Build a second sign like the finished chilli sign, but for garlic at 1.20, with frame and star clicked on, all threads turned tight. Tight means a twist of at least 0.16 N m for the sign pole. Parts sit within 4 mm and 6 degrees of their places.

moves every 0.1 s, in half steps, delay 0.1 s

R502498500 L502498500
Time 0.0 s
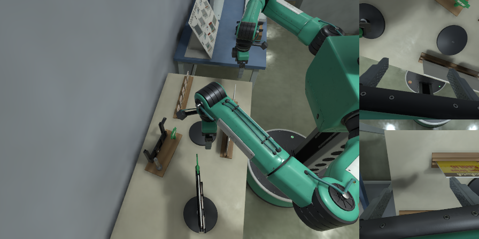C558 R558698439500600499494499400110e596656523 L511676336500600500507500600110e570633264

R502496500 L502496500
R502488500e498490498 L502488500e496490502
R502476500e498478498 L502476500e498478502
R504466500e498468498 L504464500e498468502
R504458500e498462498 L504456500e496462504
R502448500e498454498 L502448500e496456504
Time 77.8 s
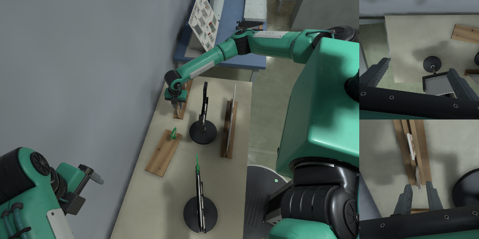C558 R477734408500600499597500477026e561661446 L433625266500600500541500591110e485594191

R502516499501500502496
R503508501
R503504501500500500500e493496499
hold
hold
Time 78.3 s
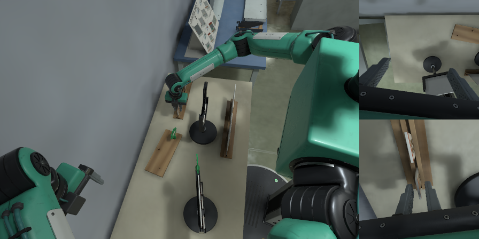C558 R477738408500600499597500477022e561663445 L433625265500600500541500591110e485595191

hold
R503498501500500500478
hold
hold
hold
hold
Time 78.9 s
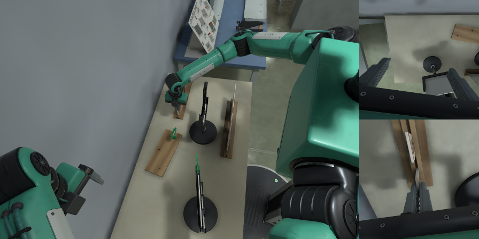C558 R477738408500600499597500477003e561662445 L433625265500600500542500591110e485595192

hold
R503482501
R503460501
R503438501
R504422500
R512400496500498500500
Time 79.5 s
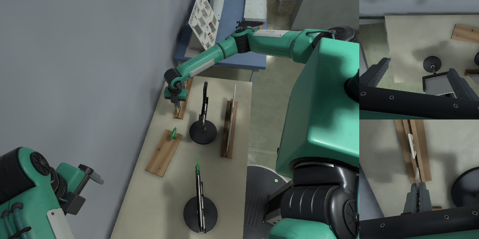C558 R477728408500600499597500477003e561659447 L433625266500600500542500591110e485595192

R517382494
R528374488500498500500
R537374485
R548380480499498498500
R557386475499496498500
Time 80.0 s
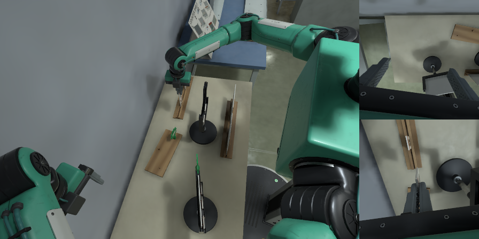C558 R483696405499600500598501478003e564648454 L433625265500600500541500591110e485595192

R568392470e513454520
R577398465499498498500e512450519
R581410465499498498500e515440520
R581426465e516442519
R575452466499498498500e514444513
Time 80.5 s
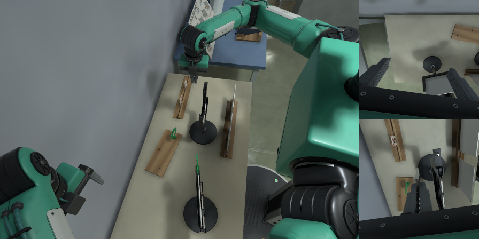C558 R502669396499600500598501481003e568634460 L433625266500600500542500591110e485594192

R564482472e514466509
R551516476e514496506
R540544482
R526560489
R515564494
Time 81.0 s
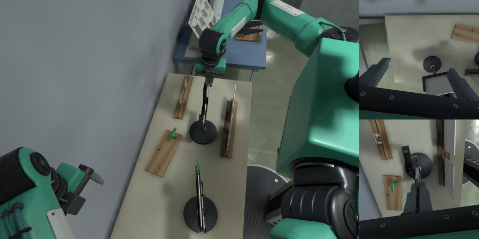C558 R516672390500600500598500481003e573628463 L433625266500600500541500591110e485595192

R508548498
R504528500
R503512501
hold
hold
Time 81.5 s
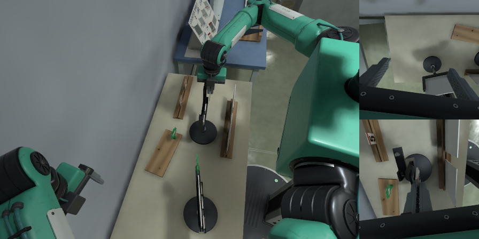C558 R517681389500600499598500481003e575634463 L433625266500600500542500591110e485595192

R494512501
R488526502
R488528502
R490524503
R496520500
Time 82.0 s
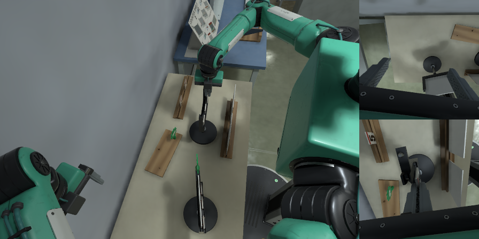C558 R514686390500600499598500481003e574636462 L432625266500600500541500591110e485595192

R500518500
R501520502
R501524502498502501500
R502530499
R502536499
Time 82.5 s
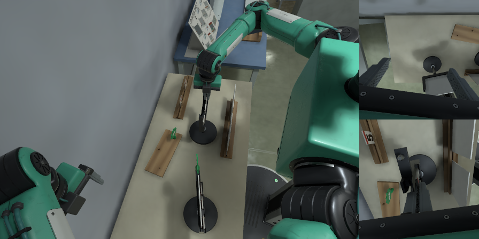C558 R514694390500600499598500481003e575640461 L433625266500600500541500591110e485595192

R503532501
R503522501
R503512501
hold
hold
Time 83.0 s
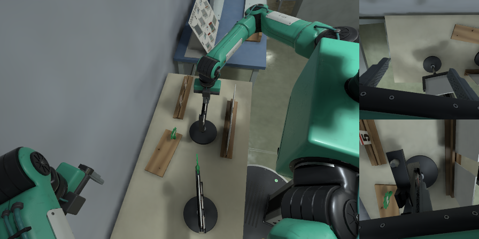C558 R514699390500600499598500481003e575643461 L433625265500600500541500591110e485595192

hold
R502502499500500500517
hold
hold
hold
R504486500e496488502
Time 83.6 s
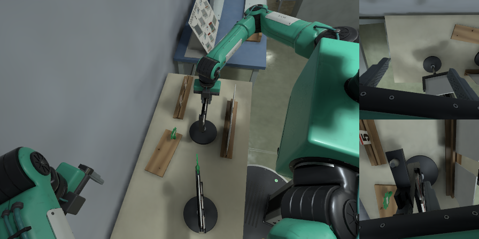C558 R513700390500600499598500481020e575643461 L432626266500600500541500591110e485595192

R503470501
R503448501500500500512
R503428501
R507424501
R516432501
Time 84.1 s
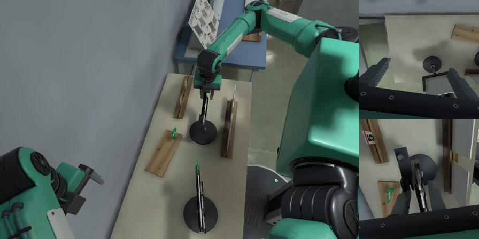C558 R514689390500600499598500481032e574638462 L433625266500600500542500591110e485595192

R533450499
R549472499500502500500
R568494501
R589514502500502500500e561498518
R597526513e582500519
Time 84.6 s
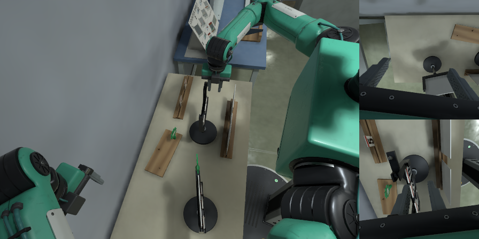C558 R524678390499600499598500480032e580633465 L432625265500600500542500591110e485595192

R592530529500502500500e603496521
R580530551501504497500
R568532571
R555536571
R545546560
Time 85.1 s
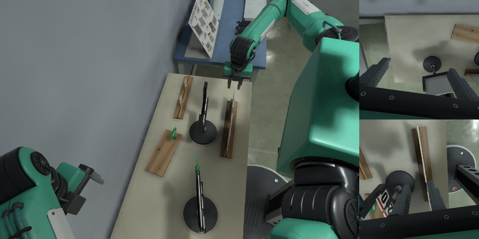C558 R546687401500600500597500477032e610631469 L433625266500600500541500591110e485594192

R528552542
R515554524
R507546510
R504530503
R502514499
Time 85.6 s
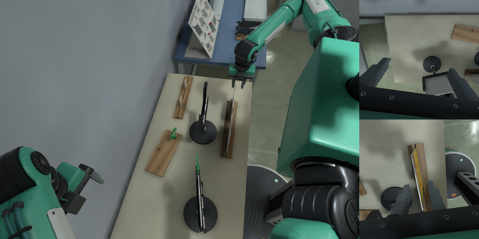C558 R553700411500600500597500477032e625629468 L433625266500600500541500591110e485594192

R502504499
hold
hold
hold
R501514506499502498494
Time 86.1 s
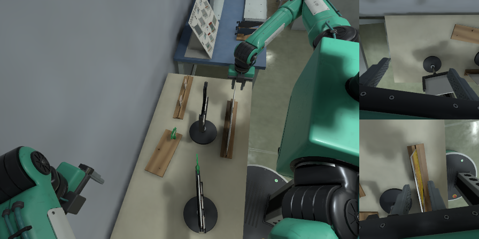C558 R553702411500600500597500477032e625630468 L433625266500600500542500591110e485594192

R499530512
R502542512499500498500
R502546508499500498500
R500548504
R501544502e487512500
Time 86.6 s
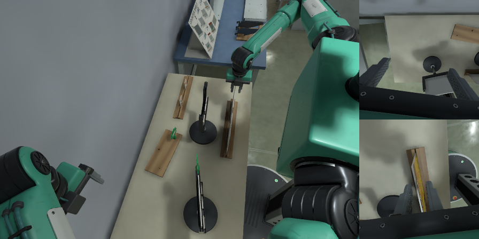C558 R553713413502600499597498476026e625632468 L433625266500600500541500591110e485594192

R504532500
R502518499500500500496
R502508499
R502504499
hold
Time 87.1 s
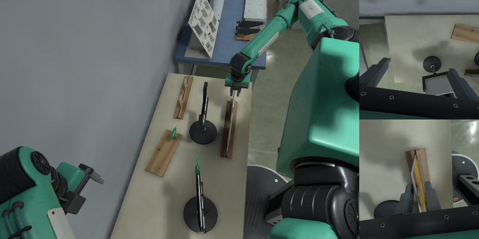C558 R553719414503600499597497476022e623635468 L433625266500600500541500591110e485594192

hold
R502498499501500502478
hold
hold
hold
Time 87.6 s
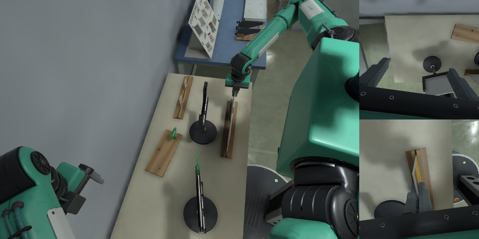C558 R553719414502600499597498476002e623635468 L433625266500600500541500591110e485594192

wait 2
R502482499
R502466499
R502456499
R502450499
R500434500
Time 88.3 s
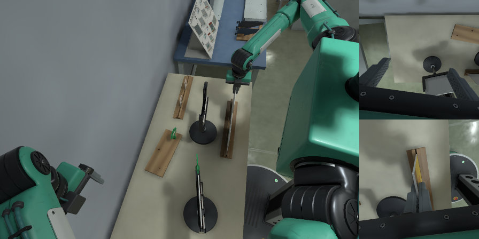C558 R553712413502600499597498476002e624633468 L433625266500600500542500591110e485594192

R501418502
R502400499
R503386496
R498380492500498500500
R493380486e477472507
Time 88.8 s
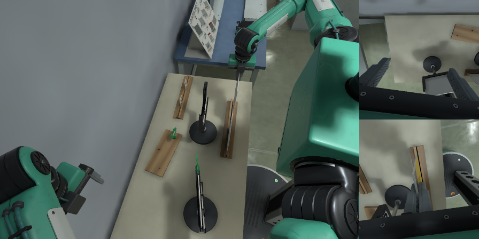C558 R553686413501600499597498477002e627626468 L433625266500600500541500591110e485594192

R485386472500498500500e449474510
R477396460500498500500
R469418448500498500500
R459438438500498500500
R445450427498498501500
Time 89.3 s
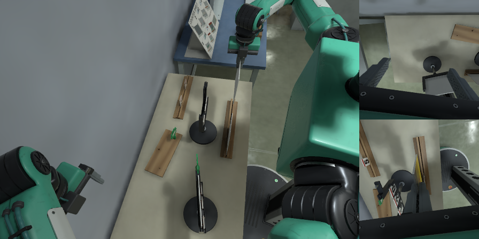C558 R546659403501600500598499479002e612620470 L433625266500600500541500591110e485594192

R429454424498498501500e351472482
R414454434500498500500e367442474
R405454450e389434467
R407460467499498503500e416450467
R414468481e436452468
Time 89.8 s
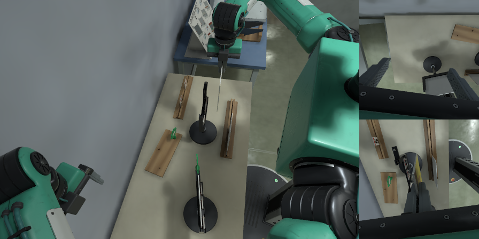C558 R524646386501600500598498480002e576609465 L432625265500600500542500591110e485594192

R429484489e453466475
R445496494
R468506499
R487512500
hold
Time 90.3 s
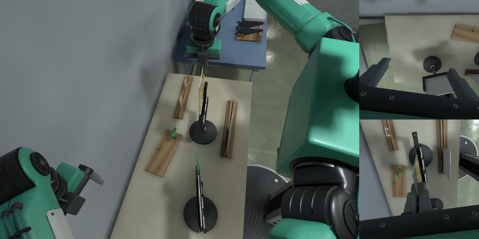C558 R508644383501600499598499481002e563602458 L432626265500600500542500591110e485594192

hold
hold
hold
R503500501
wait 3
R511510499
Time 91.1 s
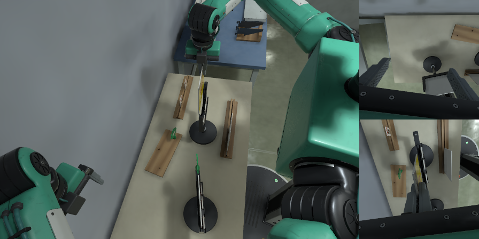C558 R508645383500600499598500481002e563603458 L432625265500600500541500591110e485594192

R517520498501498502500
R515522499
R509518500
R506518499
R504520498
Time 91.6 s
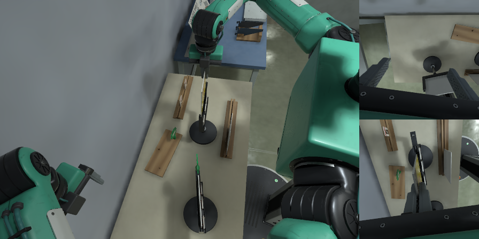C558 R510650383500600500598500482002e564606459 L433625266500600500541500591110e485594192

R503528501 L503498501
R503544501502500499500
R503558501
R503566501
R502568499
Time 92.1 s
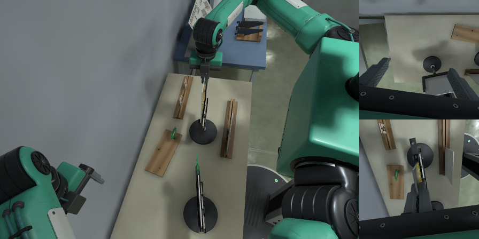C558 R510658383499600497598500482003e565610460 L433625266500600500542500591110e485594192

R502566499
R504566500e488524495
R504566500
R504568498
R503554496
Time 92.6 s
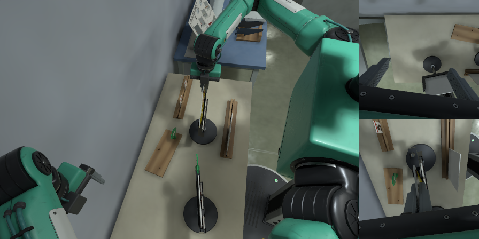C558 R510672383498600497598501481003e566617461 L433625266500600500541500591110e485595192

R504552495
hold
hold
R504536495
R504524495
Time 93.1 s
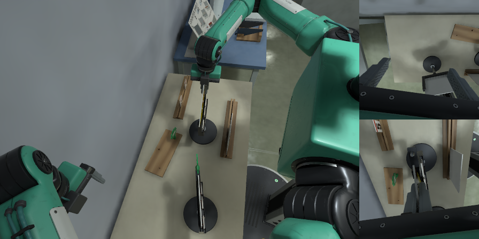C558 R510673384497600495598502481003e567618461 L433625266500600500542500591110e484595192

R504514498
R504502500
R505492502
R505480502
R504474500
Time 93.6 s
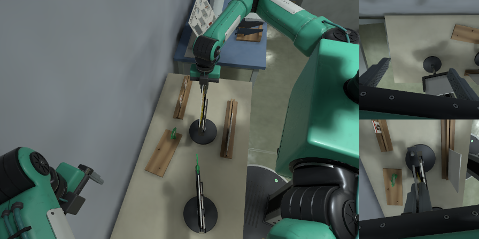C558 R510672384499600497598500482002e566617461 L432626266500600500541500591110e485595192

R504472500
R504472500
R503472501
R503472501
R503466501
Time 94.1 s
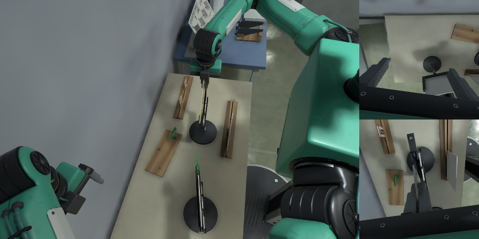C558 R510664384500600500598500482002e565613460 L433625266500600500542500591110e485595192

R503454505
R505450506e505472502
R505458506e505474502
R505472504
R504486503
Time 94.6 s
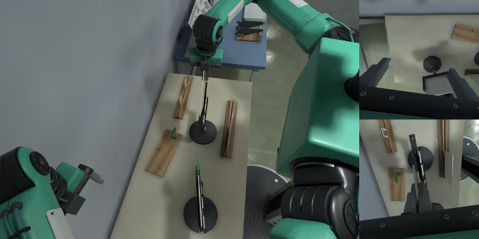C558 R511654385500600499598500482002e567607461 L433625266500600500542500591110e485594192

hold
hold
hold
R502496504514500497500
R502492508531500495500e456458471
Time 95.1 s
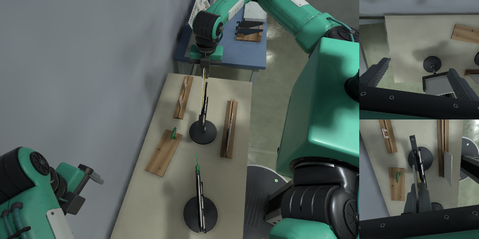C558 R511652386500600499598500482002e567606461 L432625266500600500541500591110e485594192

R501490506536500495500e454434463
R503490505535500493500e456430458
R504492507535500493500e459430456
R505492509537500492500e458432450
R505490509537500492500e460430444
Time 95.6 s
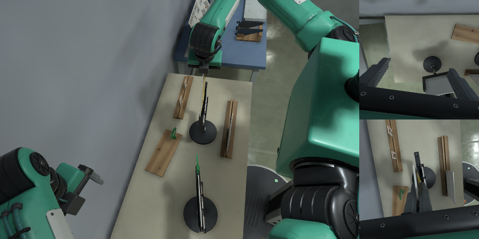C558 R511651387505595530598500482002e556590451 L432625265500600500541500591110e485594192

R504490507535500493500e463434441
R504488507531500495500e469436440
R503488505527500495500e473446444
R504492503516500496500e483472466
Re494492488
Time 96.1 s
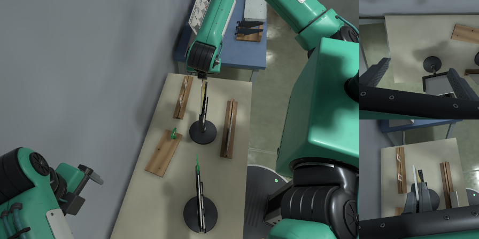C558 R511648389511580559598500482002e546572435 L432625265500600500541500591110e485594192

hold
hold
R503510501e495500496
R504520500501500502500e492496488
R504520500e493490486
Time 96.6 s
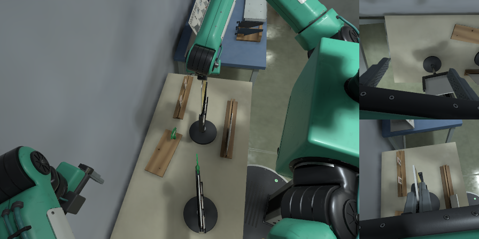C558 R511649390512579560598499482002e546571433 L433625266500600500542500591110e485594192

R504518500e494492488
R503518501e494494488
R503518501e494494488
R503516501e493492486
R504512500e494492488
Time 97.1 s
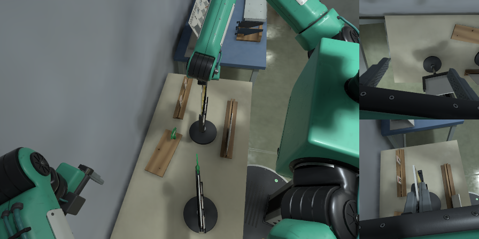C558 R511655389511579561598500482002e544568429 L432625265500600500541500591110e485594192

R504506500e496496493
hold
hold
hold
R503514501
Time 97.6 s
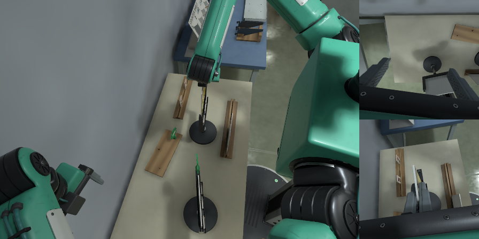C558 R511656389511579561598500482002e543567428 L432625266500600500541500591110e485594192

R503532501
R503542501
R503546501
R503548501
R502548499e477526490
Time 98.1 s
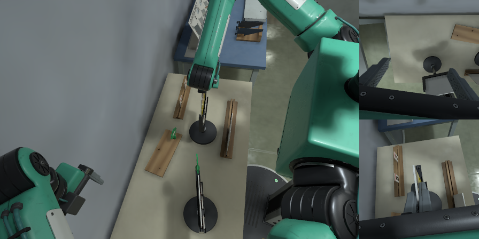C558 R511667389511579561598500482002e540572427 L432625265500600500541500591110e485594192

R504546498e475498465
R504544498e476456427
R504536498e479444416
R504524498e487458430
R502518499e489480452
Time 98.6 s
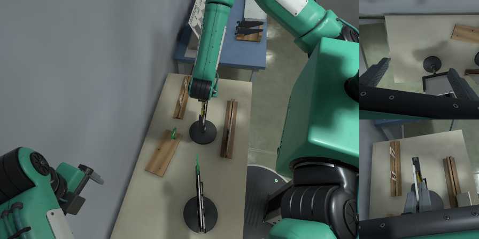C558 R511679389511578561598500482002e533567414 L432625265500600500541500591110e485594192

R503514501e491488464
Re494494480
R502500499
hold
hold
R504498498500500500518 L508510516500504500460
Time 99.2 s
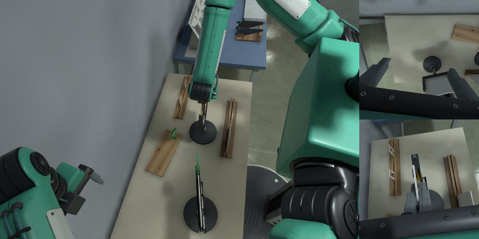C558 R511681389511579561598500482002e532563406 L432625266500600500542500591110e485594192

R504496498 L515526533500508500460
R503478496 L523544553500512500460
R502456495 L529558570500518500460
R503436492 L536568583500526500472
R503426492500500500510 L537572589500530500500e464506548
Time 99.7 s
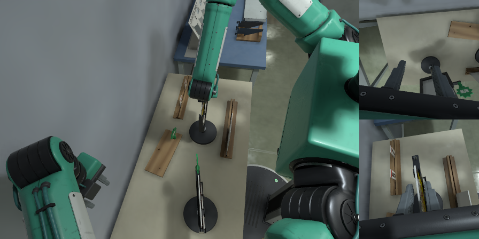C558 R511676388511579561598500482020e534560406 L436635276501600500550500587039e481596196

R505432511497500499500 L538574591501536502500e463502555
R513442534494500501500 L538576591501542502500
R530452554492500502500 L538576591500550500500
R551462568488500502500 L538576591500554500500
R574480574481500503500 L538576591501558502500
